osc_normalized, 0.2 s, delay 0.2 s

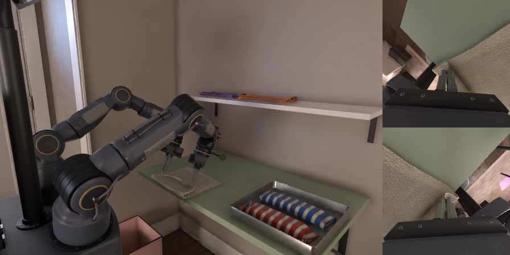R 513 -84 45, -47 0 -88, -63 -71 33, 4. L 520 122 45, -48 0 -88, 62 -71 -34, 2. Base. Camera -97 -786 489, 64 74 -22, 75 -66 -1

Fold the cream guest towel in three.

[0.005, -0.003, -0.009, -0.005, 0.009, 0.000, 0.98, 0.008, 0.000, -0.014, 0.002, 0.018, 0.001, 0.98, 0.000, 0.000, 0.000]
